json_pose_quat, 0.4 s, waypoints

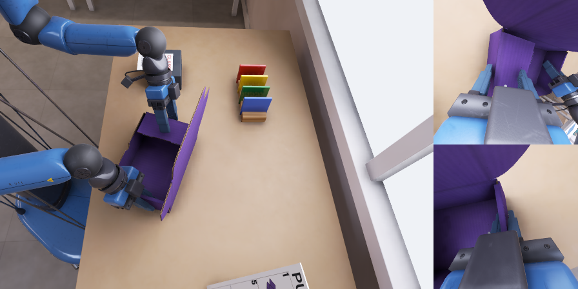R 441 -132 28, 55 -8 -83, -14 -99 0, 13. L 447 94 86, 23 -43 -87, -13 -90 41, 58. Base. Camera 586 -327 769, 1 48 -88, 99 13 8
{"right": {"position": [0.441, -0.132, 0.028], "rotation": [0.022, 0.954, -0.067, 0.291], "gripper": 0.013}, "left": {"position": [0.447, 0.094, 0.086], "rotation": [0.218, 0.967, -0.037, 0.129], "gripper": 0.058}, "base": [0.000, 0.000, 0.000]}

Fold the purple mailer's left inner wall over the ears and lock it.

{"right": {"position": [0.442, -0.132, 0.020], "rotation": [0.022, 0.952, -0.069, 0.298], "gripper": 0.000}, "left": {"position": [0.453, 0.093, 0.073], "rotation": [0.126, 0.970, -0.040, 0.205]}}
